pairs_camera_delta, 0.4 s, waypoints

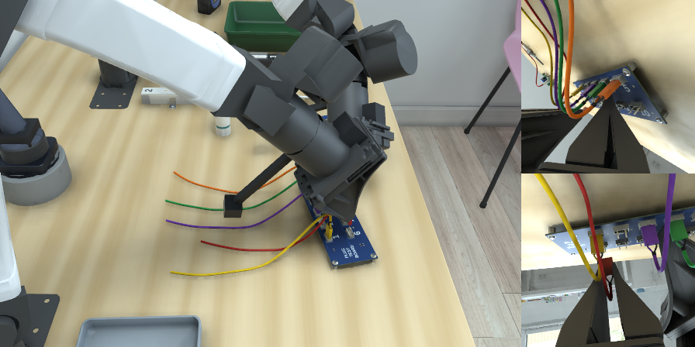R 106 49 659, 66 46 59, -24 -62 75, 11. L 88 28 726, 2 99 -14, 63 9 77, 0. Camera 514, 1 -76 -65

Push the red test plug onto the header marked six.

R: position x=+4 y=+10 z=+1 rotation rx=-0.3 ry=+0.2 rz=+0.9 grip=-3 | L: position x=+0 y=+0 z=+0
